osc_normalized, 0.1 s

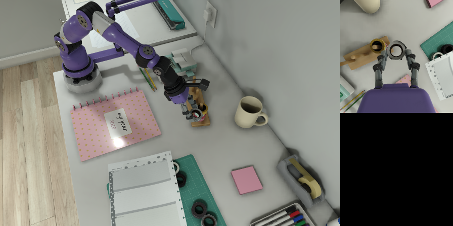R 398 316 111, 30 40 -87, 81 -58 1, 44. Camera 815 63 768, -55 22 -81, 38 93 0

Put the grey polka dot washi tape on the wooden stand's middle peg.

[-0.056, 0.035, 0.016, -0.001, -0.003, 0.013, -0.02]
